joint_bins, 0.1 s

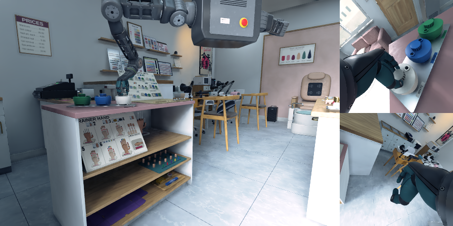R joints 98 70 -75 110 76 -81 40, 544 -333 1260, 1 0 -100, 100 -1 1, 11, tips 17 29 107, 17 65 108, 7 44 74, -10 40 66. L joints 57 95 -99 120 62 -90 171, 220 539 881, 0 0 -100, 73 -69 -1, 33, tips 15 -20 125, 24 -69 126, 7 -68 126, -10 -40 66. Torso joints 428. Base. Camera -900 531 916, 96 -25 -15, -25 -97 0

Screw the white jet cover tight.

128 128 128 128 128 128 128 29 128 128 128 128 128 128 128 128 128 128 128 128 128 128 128 128 128 128 128 43 129 116 125 127 133 127 127 133 126 128 128 127 128 128 128 128
